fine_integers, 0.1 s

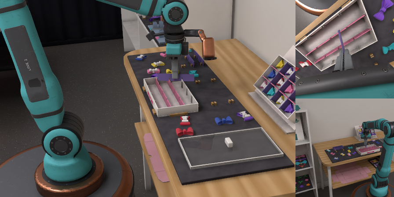R 454 115 87, -1 1 -100, -7 100 1, 1. Camera 676 -1183 658, -22 87 -45, 97 22 -5
45444,11548,8725,1119,-31333,-220,144

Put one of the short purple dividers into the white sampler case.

46050,4969,8330,5346,-30959,25,45
